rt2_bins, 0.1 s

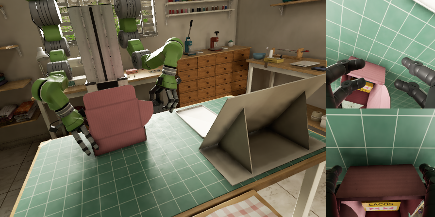R 493 -76 42, -5 34 -94, -99 -14 0, 126, tips 19 -74 147, 18 74 146, -18 78 144, -18 -76 145. L 465 244 115, 7 -31 -95, 88 47 -9, 58, tips 18 43 144, 18 -32 132, -18 -32 134, -18 31 132. Base. Camera 1206 88 453, -89 19 -41, 25 96 -9

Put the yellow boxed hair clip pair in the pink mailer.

0 128 128 128 128 128 128 0 128 128 128 128 128 128 128 128 128 128 128 128 131 129 128 127 125 120 160 128 124 125 128 129 128 128 128 128 128 128 128 128 128 128
